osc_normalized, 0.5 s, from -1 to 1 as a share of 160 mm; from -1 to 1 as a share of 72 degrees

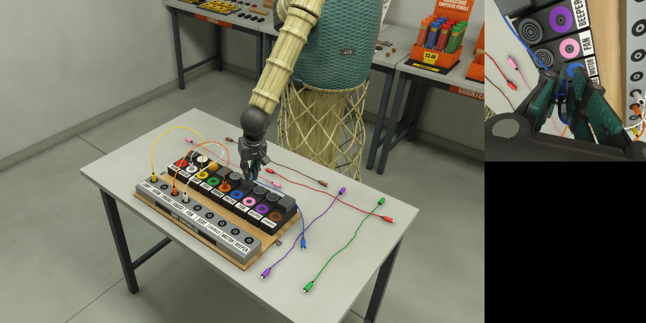R 678 -449 185, -20 -4 -98, 17 -99 0, 14. Base. Camera 1741 -568 1034, -80 7 -60, 10 100 -1

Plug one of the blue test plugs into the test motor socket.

[-0.051, -0.242, -0.458, -0.004, 0.087, -0.129, 0.99, 0.000, 0.000, 0.000]
